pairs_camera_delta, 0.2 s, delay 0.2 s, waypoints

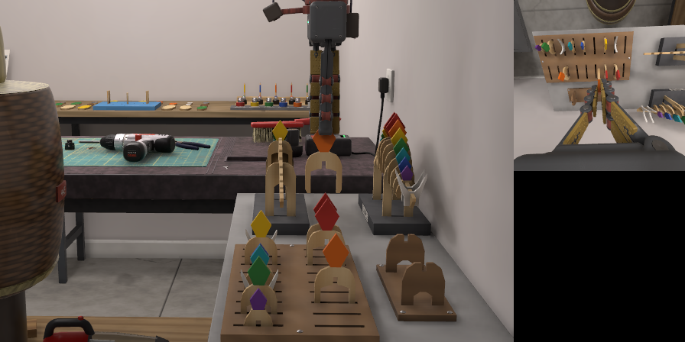R 104 -74 1154, 1 98 19, 1 -19 98, 5. Camera 382, 0 -98 -19

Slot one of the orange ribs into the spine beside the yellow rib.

position x=-13 y=-40 z=+95 rotation rx=+0.0 ry=-0.2 rz=+0.6 grip=-5
